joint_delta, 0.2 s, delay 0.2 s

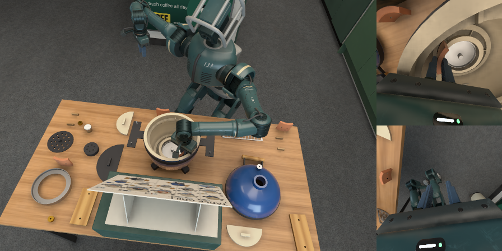R joints 151 79 -112 133 -55 110 -107, 256 -303 1001, 1 0 -100, -25 -97 0, 33. L joints 113 50 -110 96 -73 90 -127, 470 262 894, -6 0 -100, 18 -98 -1, 12. Torso joints 257. Base. Camera 851 605 1879, -42 -37 -83, -72 70 5

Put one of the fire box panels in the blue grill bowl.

L496499499499497497499488 B500500500
